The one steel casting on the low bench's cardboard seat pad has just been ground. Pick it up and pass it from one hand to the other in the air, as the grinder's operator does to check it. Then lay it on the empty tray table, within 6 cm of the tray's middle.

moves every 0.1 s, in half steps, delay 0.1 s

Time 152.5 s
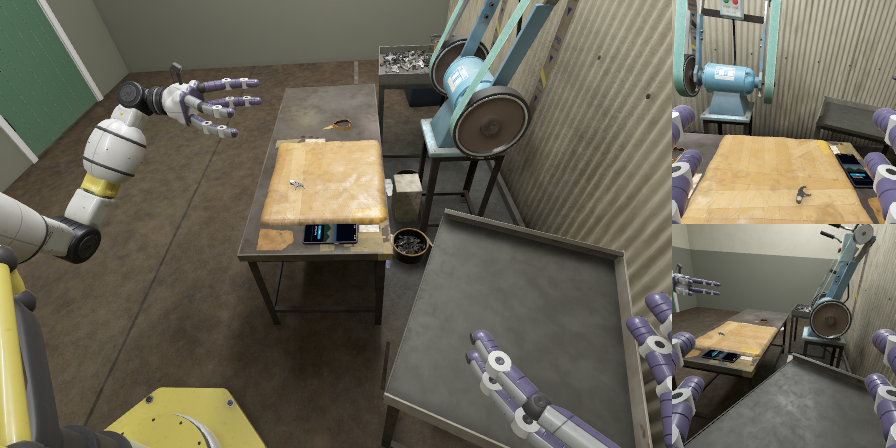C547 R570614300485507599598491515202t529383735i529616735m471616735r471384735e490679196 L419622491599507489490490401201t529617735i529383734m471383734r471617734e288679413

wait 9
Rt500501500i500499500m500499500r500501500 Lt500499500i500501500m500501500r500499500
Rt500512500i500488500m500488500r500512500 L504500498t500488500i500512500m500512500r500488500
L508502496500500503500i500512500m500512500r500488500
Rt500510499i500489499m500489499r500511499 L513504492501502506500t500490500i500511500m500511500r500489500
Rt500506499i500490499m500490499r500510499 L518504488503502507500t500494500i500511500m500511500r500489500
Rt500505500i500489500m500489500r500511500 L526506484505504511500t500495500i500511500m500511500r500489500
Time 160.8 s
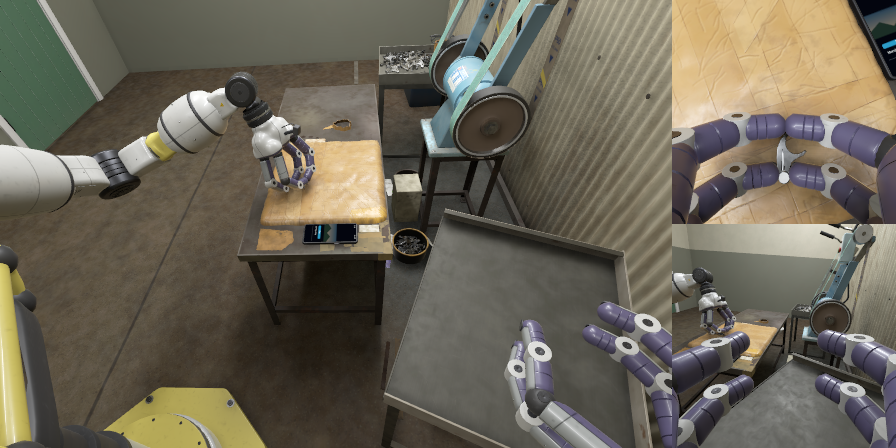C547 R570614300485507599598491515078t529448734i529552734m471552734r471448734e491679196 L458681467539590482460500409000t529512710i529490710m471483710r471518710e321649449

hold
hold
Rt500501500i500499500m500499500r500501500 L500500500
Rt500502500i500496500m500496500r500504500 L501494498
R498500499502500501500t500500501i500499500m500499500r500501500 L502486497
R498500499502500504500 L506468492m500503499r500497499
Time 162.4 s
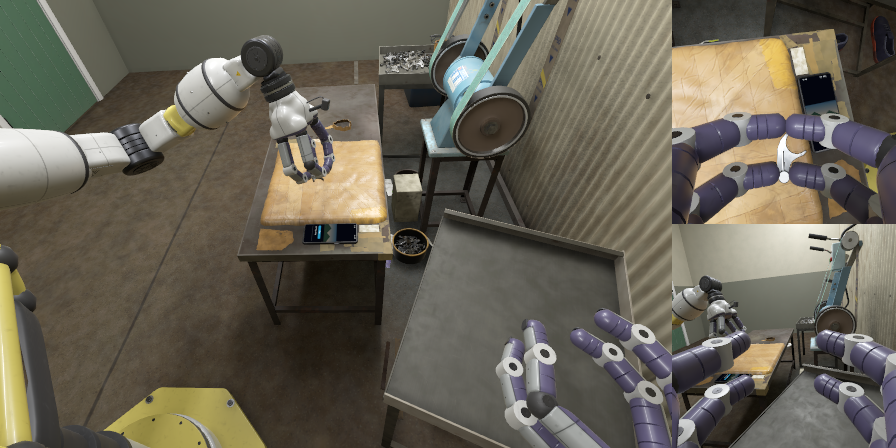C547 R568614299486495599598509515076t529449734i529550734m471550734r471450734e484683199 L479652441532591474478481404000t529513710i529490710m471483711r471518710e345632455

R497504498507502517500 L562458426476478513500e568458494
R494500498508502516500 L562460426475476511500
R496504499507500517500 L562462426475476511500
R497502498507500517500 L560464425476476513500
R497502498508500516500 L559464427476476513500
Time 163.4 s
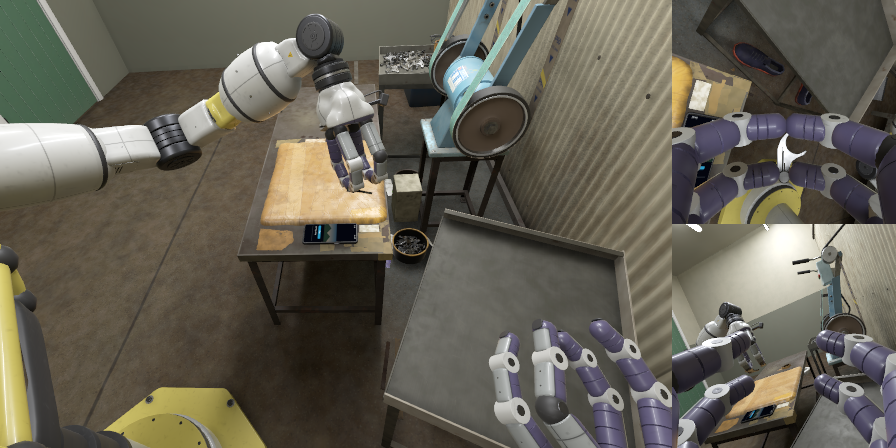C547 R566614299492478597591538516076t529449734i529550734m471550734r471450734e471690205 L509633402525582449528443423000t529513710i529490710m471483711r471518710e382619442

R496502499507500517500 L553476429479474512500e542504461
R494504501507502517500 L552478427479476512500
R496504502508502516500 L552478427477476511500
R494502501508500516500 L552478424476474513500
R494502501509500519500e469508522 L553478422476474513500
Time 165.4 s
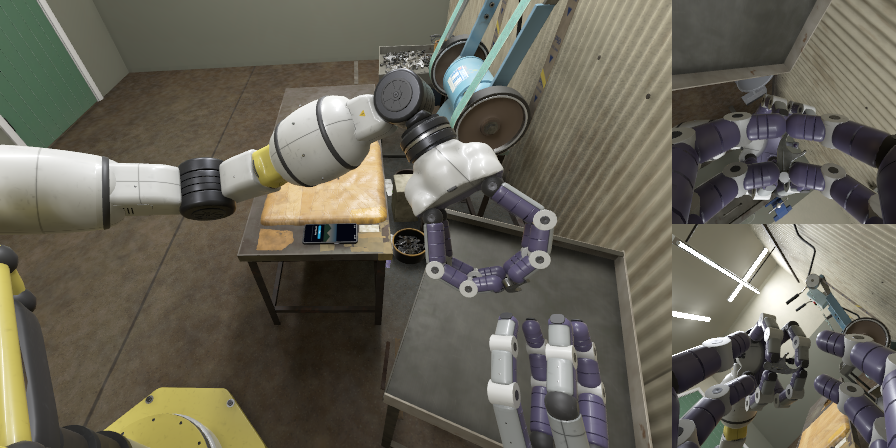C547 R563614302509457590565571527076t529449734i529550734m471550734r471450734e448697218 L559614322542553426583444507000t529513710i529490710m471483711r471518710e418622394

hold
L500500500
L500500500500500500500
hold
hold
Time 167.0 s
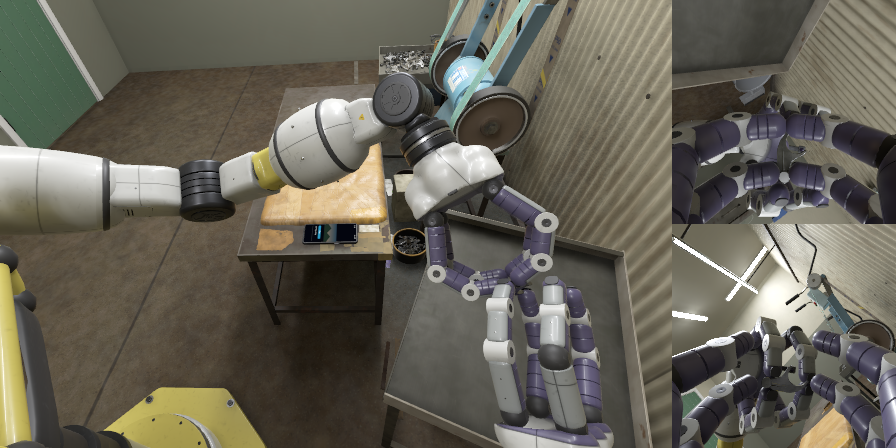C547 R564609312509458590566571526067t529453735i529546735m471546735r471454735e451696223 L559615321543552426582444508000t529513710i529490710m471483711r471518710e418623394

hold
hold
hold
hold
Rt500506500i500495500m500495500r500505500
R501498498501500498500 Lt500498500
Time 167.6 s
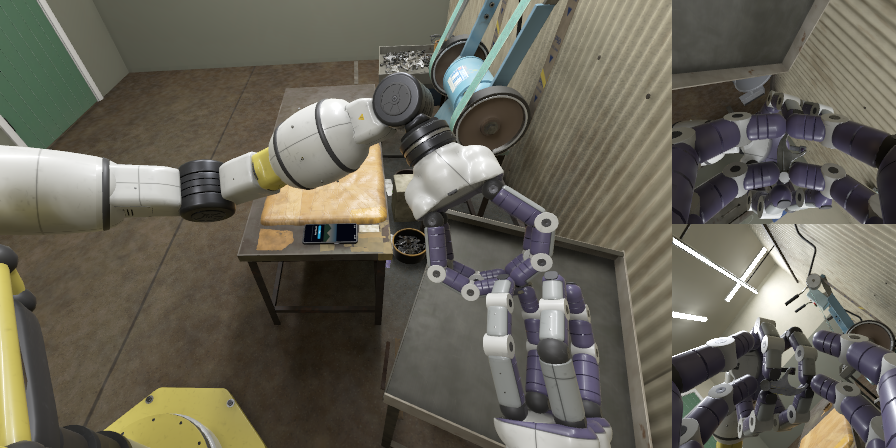C547 R564608313510458590566571526067t529454735i529546735m471546735r471454735e451695224 L559615321543552426582444508000t529513710i529490710m471483711r471518710e418623394

Rt500506500i500495500m500495500r500505500
Rt500505500i500495500m500499500r500505500 Li500503499
R500500500t500505500i500495500r500501500 Lt500499499i500502499
Rt500505500i500495500
Rt500505500i500495500
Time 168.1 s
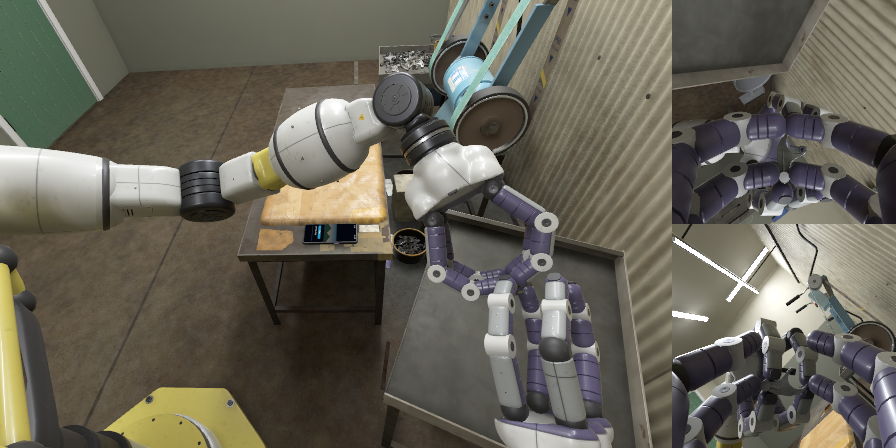C547 R564608313509457590566570526049t529463735i529538735m471543735r471458735e451695225 L559615321543552426582444508000t529512711i529490710m471483711r471518710e418623394

Rt500505500i500495500
Rt500505500i500495500
Rt500505500i500495500
Rt500505500i500495500
Rt500505500i500495500
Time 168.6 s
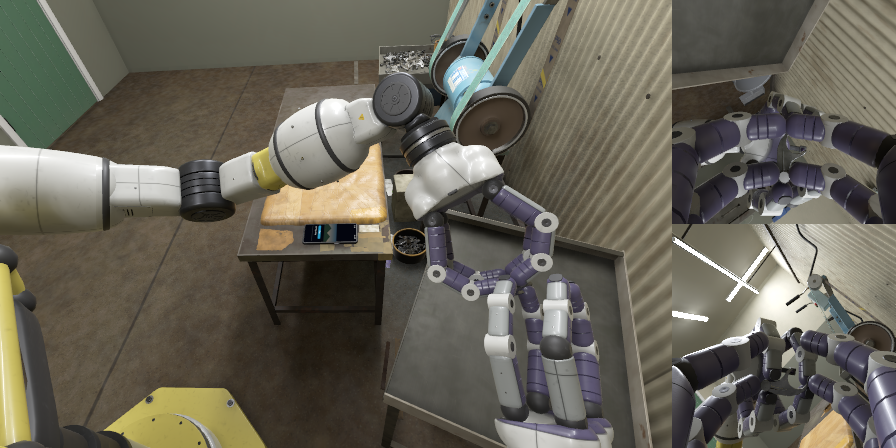C547 R564608313509457590566570526034t529471735i529531735m471543735r471458735e451695225 L559615321543552426582444508000t529513710i529490710m471483711r471518710e418623394

Rt500505500i500495500
Rt500505500i500495500
Rt500505500i500495500
Rt500505500i500495500
Rt500505500i500495500
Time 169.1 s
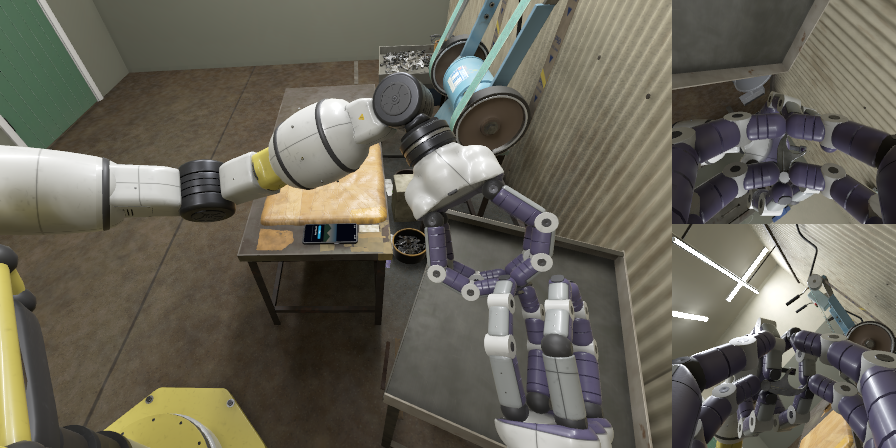C547 R564608313509457590566570526019t529479735i529523735m471543735r471458735e451695225 L559615321543552426582444508000t529513710i529490710m471483711r471518710e418623394

Rt500505500i500495500
Rt500505500i500495500
Rt500505500i500495500
Rt500505500i500495500
Rt500505500i500495500
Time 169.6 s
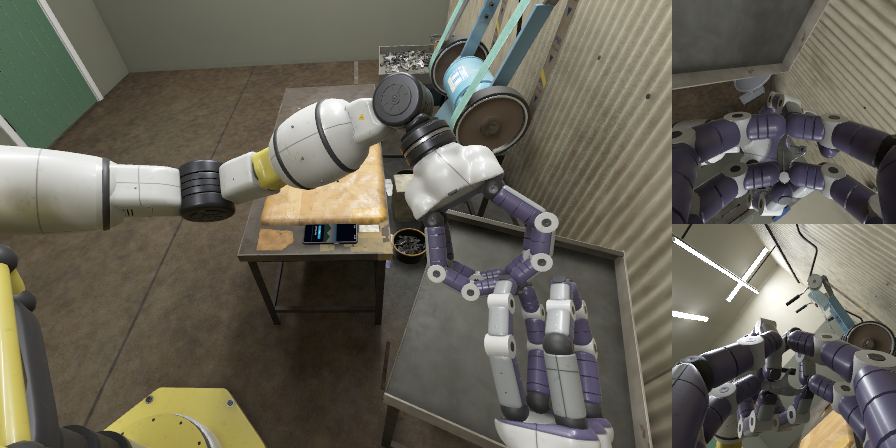C547 R564608313509457590566570526004t529487735i529516735m471543735r471458735e451695225 L559615321543552426582444508000t529513710i529490710m471483711r471518710e418623394

Ri500495500
Rt500501500i500499500r500502500 Lt500499499
Rt500503499i500496498m500494499r500506499
hold
hold
Rm500495499
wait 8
Rt500501499
hold
hold
Rt500502499
hold
hold
hold
Ri500497499
hold
hold
hold
hold
hold
hold
hold
Li500501499
Lt500504500i500496500m500499499r500500499
Lt500511501i500487500m500494500r500505500
Ri500498499 Lt500515502i500483500m500490500r500508500
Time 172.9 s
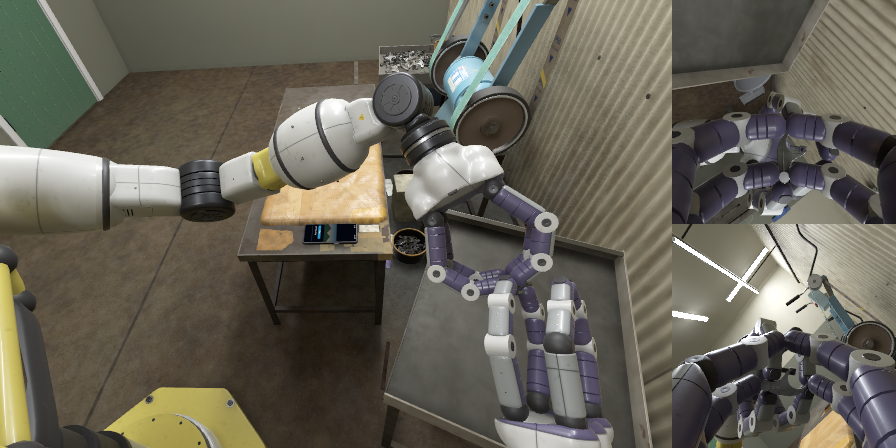C547 R564608313509457590566570526000t529490734i529513734m471542735r471459735e451695225 L559615321543552426582444508001t529515710i529488710m471483710r471518710e418623394

Lt500511501i500486501r500508501
Rt500501499 Lt500505499
Lt500500499i500498500
hold
Rt500502499i500497499
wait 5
L499500502
L497496505
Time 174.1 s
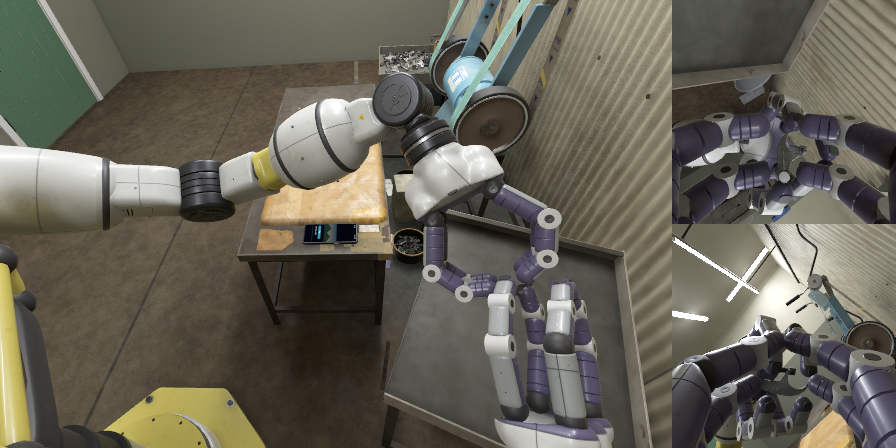C547 R564608313509457590566570526000t529490734i529513734m471542735r471459735e451695225 L559615321543552426582444508028t529527711i529473710m471473711r471527711e418623394

R500502500 L494492513
R500504493 L488484521
R502510484497502500500 L482478532
R507520480491502499500 L478468541
R516530484481502499500 L477462550
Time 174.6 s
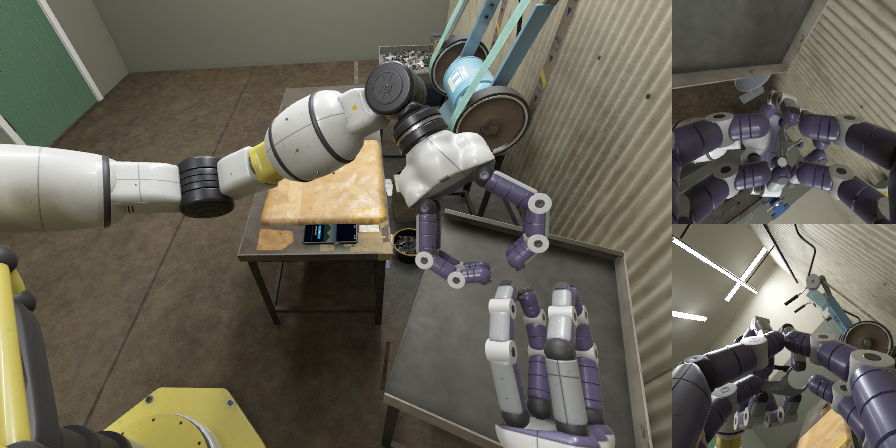C547 R564610311510459591566571525000t529490734i529513734m471542735r471459735e450696223 L556611326544552427582443508028t529527711i529473710m471473711r471527711e416623397

R524536497474504499500 L476458554e492486529
R526534511467504498500 L473456555e493484527
R525532520464504499500 L477458553
R525528520462506498500 L480460549
R521528522461508497500e555482453 L483464542
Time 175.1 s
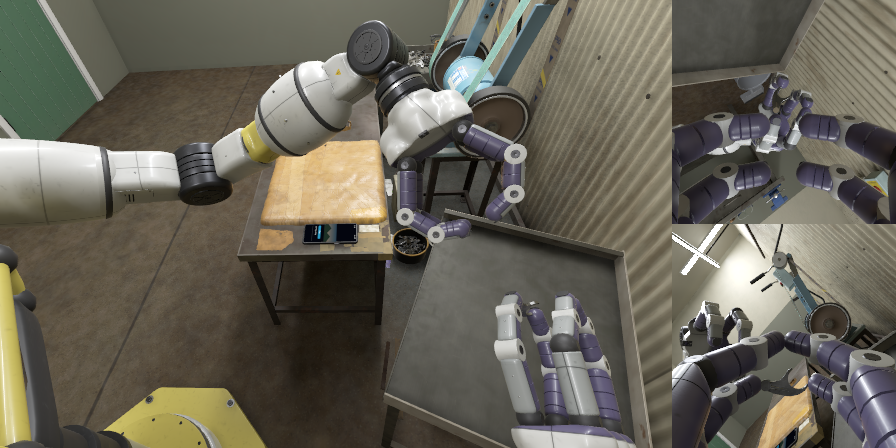C547 R570619312512480597568573507000t529490734i529513734m471542735r471459735e459694210 L550601339544552427582443509028t529527711i529473710m471473711r471527711e413619406

R518526523460508498500e559478458 L485472536
R515524523461506499500 L488478528
R517522522462506498500i500497499 L492480521
R515522523462506498500 L494488515
R515524523461506497500 L496494509
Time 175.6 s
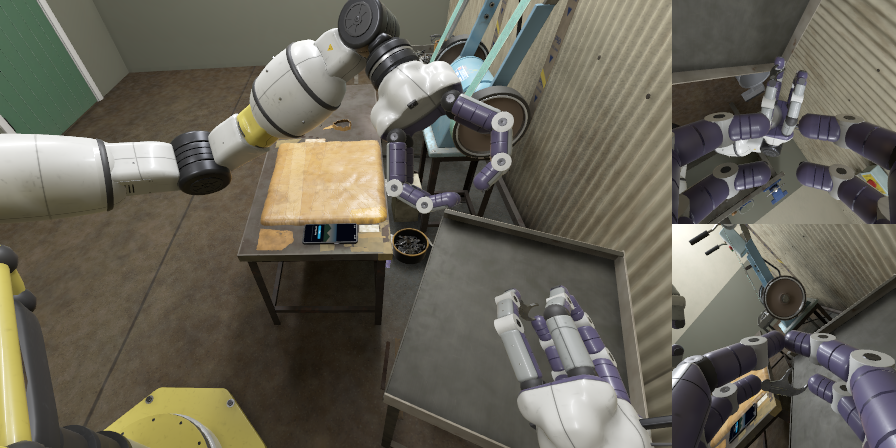C547 R576627318518513598569569478000t529490734i529513734m471542735r471459735e475688199 L546594348543552427582444508028t529527711i529473710m471473711r471527711e412615411

R514524525461506497500e570460491
R513524524461506497500e569460500
R510526524462506498500
R513528524461506499500
R511528525461506499500
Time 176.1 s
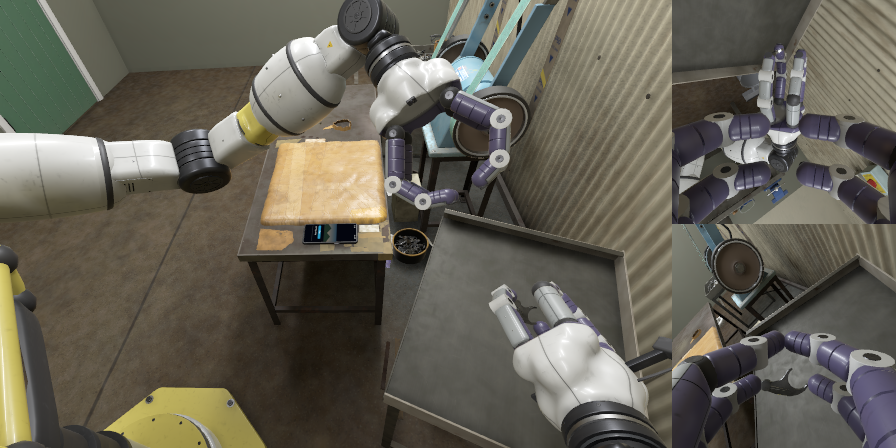C547 R580636324524544586568556453000t529490734i529513734m471542735r471459735e492678197 L546593349543553426582444508028t529527711i529473710m471473711r471527711e412615411

R511530523462506498500
R511532523462506498500e560452533
R511536523462504498500e556454542
R510536524461504499500e558450543
R510540524461506499500e563440532
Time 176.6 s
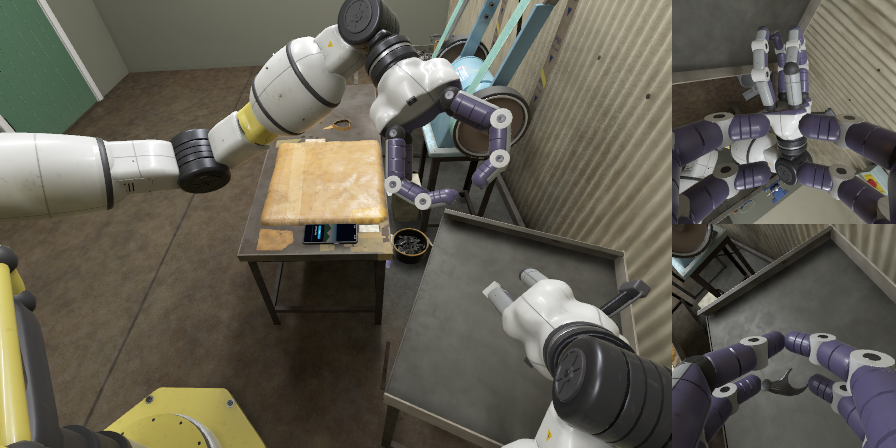C547 R583647330529572563565533432000t529490734i529513734m471542735r471459735e508666203 L546593349543553426582444508028t529527711i529473710m471473711r471527711e412614411

R511544525462506498500e565430522
R511548523462504498500e562428520
R509554521464504499500e559426520
R508556520468504500500e552430517
R508556513478502499500e539446503
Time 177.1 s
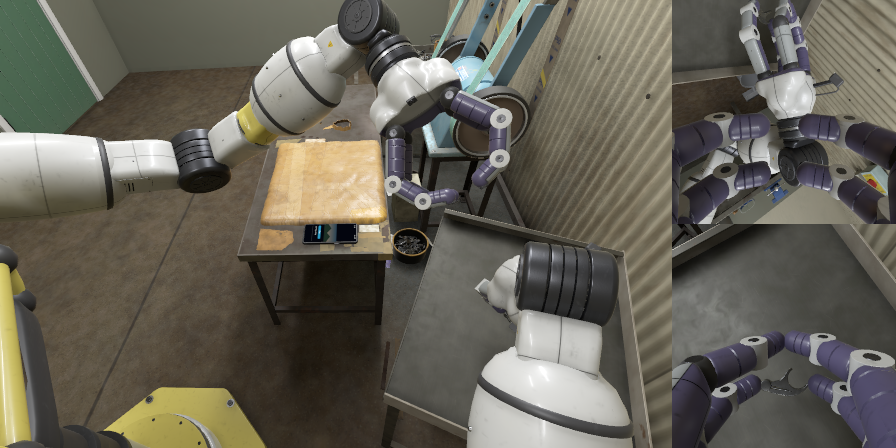C547 R586661334533588533561506421000t529490734i529513734m471542735r471459735e524649211 L546593349543553426582444508028t529527711i529473710m471473711r471527711e412614411

R507552510490500500500e525466493
R504540505499500502500e506490487
R502528504e496504488
R500518503
R500518500502498501500
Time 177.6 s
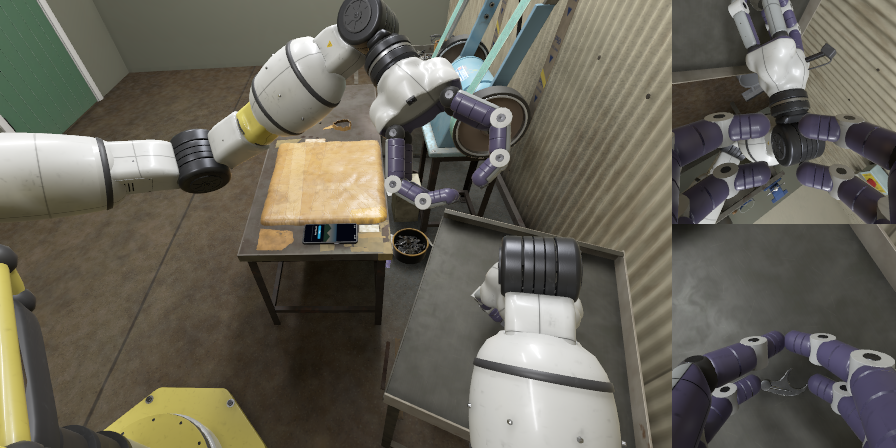C547 R588671336534591524560499420000t529490734i529513734m471542735r471459735e529641211 L546593349543552426582444508028t529527711i529473710m471473711r471527711e412615411

R502514501
R500508503 L500498500
R499508502
Rr500504499
hold
hold
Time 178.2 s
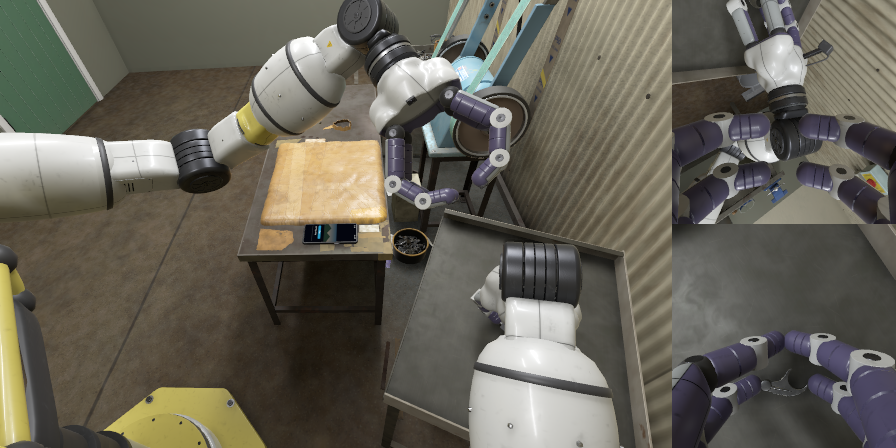C547 R589674336534591525560499420000t529490734i529513734m471543735r471459735e529642210 L546593349543552426582444508028t529527711i529473710m471473711r471527711e412615412

R499508502
Rt500501499i500498499
R499504502t500489501i500510500m500499499r500500499
R498502499t500472502i500528501m500505500r500493500
Rt500466501i500538501m500509500r500489500
Rt500473499m500509500r500489500
Rt500483499m500508500r500491500
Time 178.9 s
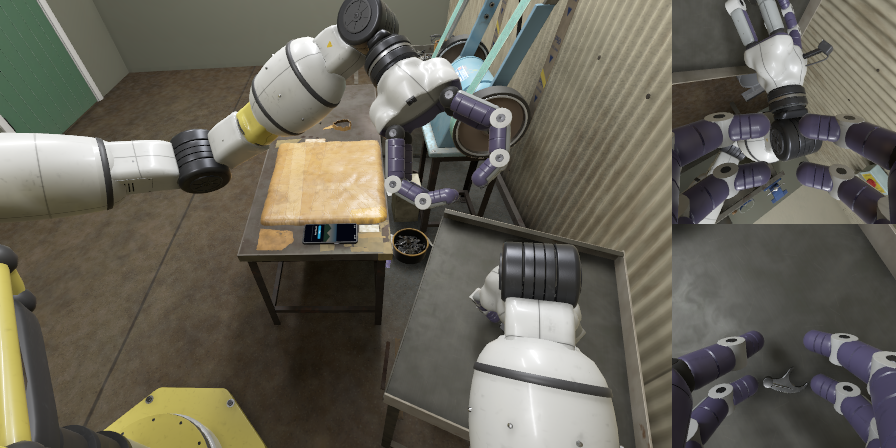C547 R588674336534591525560499420057t529460735i529542735m471548734r471452734e529642210 L546593349543552426582444508028t529527711i529473710m471473711r471527711e412615412

Rm500506500
Rr500496501
R499500502
R499494502r500498501
R500486500m500499501r500499501
R500470500m500498500r500502500
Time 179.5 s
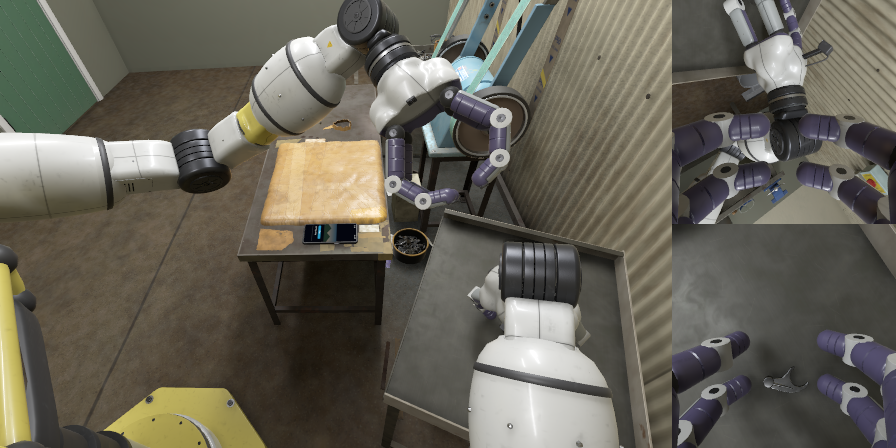C547 R588673336534591525560500420078t529448735i529551735m471555734r471445735e529642210 L546593349543552426582444508028t529527711i529473710m471473711r471527711e412615412

R497456498m500497500r500503500
R493440495e525458496
R491430491e530448492
R488420489e531446495
R484416488e534436490
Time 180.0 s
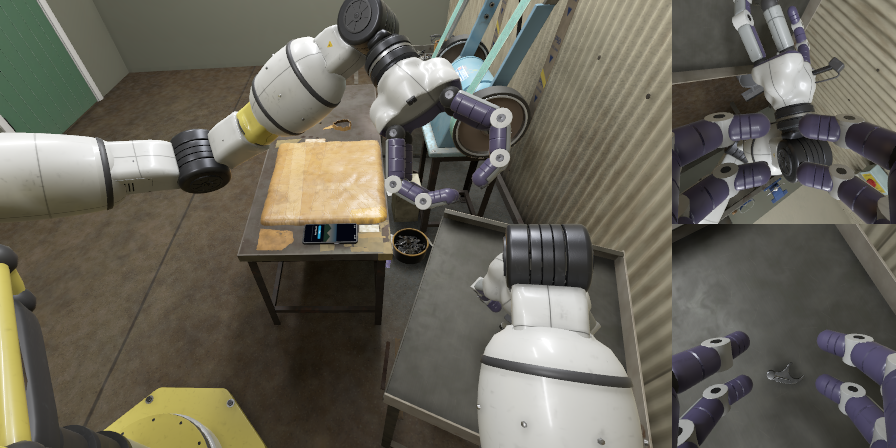C547 R587661335535590525560499420078t529448735i529551735m471552735r471447735e533634210 L546593349543552426582444508028t529527711i529473710m471473711r471527711e412615411

R485422487e530440492
R486426488e529438491
R487442491e524442490
R493454493e516456494
R495468494
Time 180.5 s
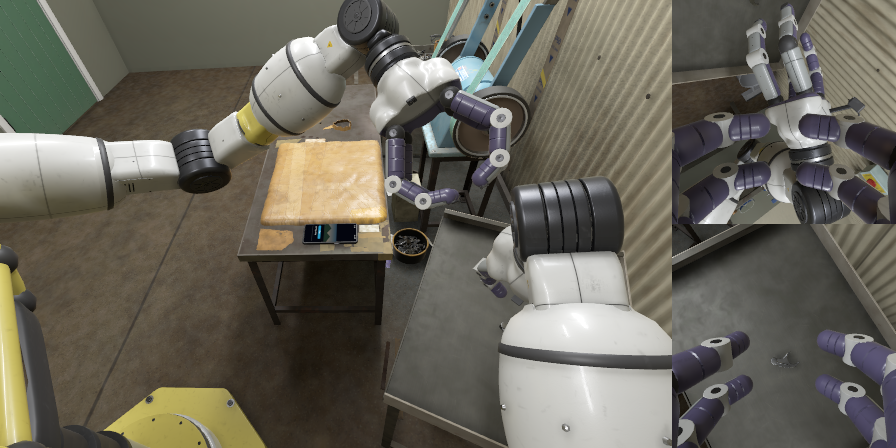C547 R583642332535590525560499420078t529448735i529551735m471552735r471447735e541619207 L546593349543552426582444508028t529527711i529473710m471473711r471527711e412615412

R496482495
R500492497
hold
hold
hold
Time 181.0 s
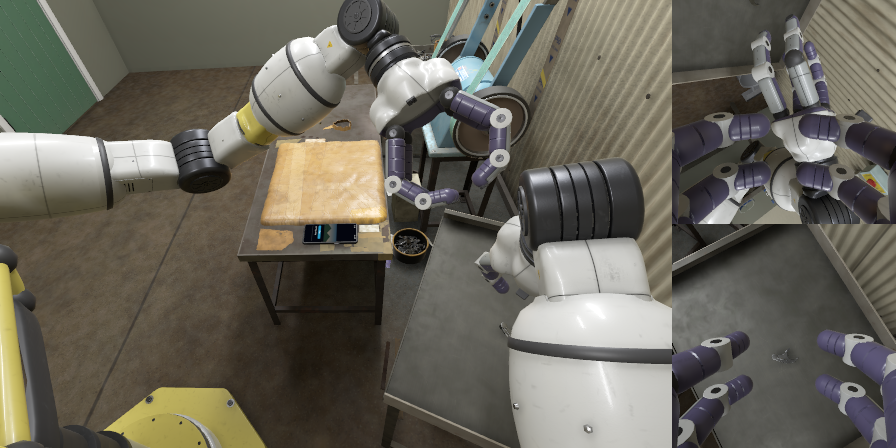C547 R582637331534591525560500420078t529448735i529551735m471552735r471447735e542616207 L546593349543552426582444508028t529527711i529473710m471473711r471527711e412615411

hold
hold
hold
hold
hold
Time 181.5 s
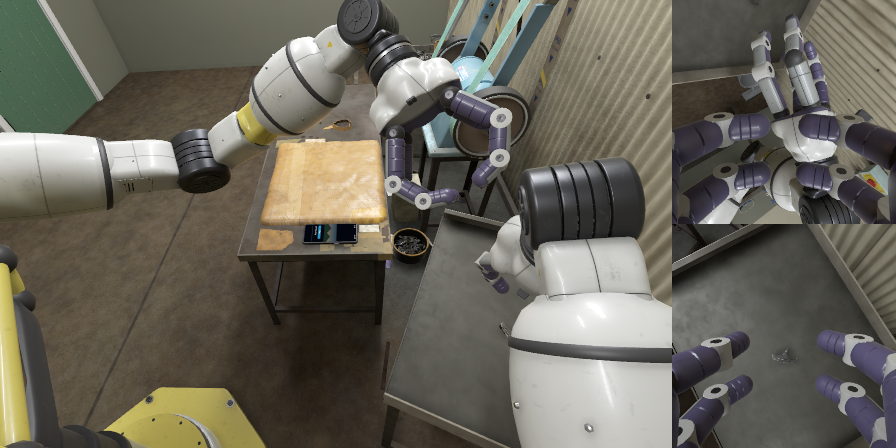C547 R582637331534591525560500420078t529448735i529551735m471552735r471447735e542616207 L546593349543552426582444508028t529527711i529473710m471473711r471527711e412615411

hold
hold
hold
hold
hold
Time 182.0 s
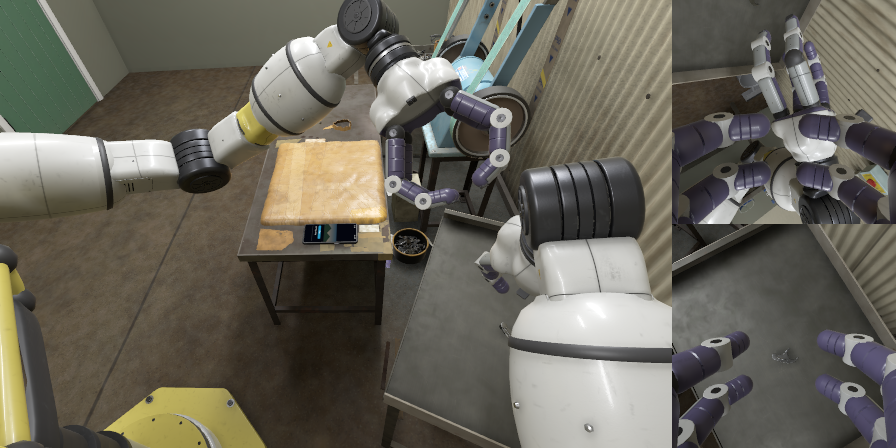C547 R582637331534591525560500420078t529448735i529551735m471552735r471447735e542616207 L546593349543552426582444508028t529527711i529473710m471473711r471527711e412615411

done
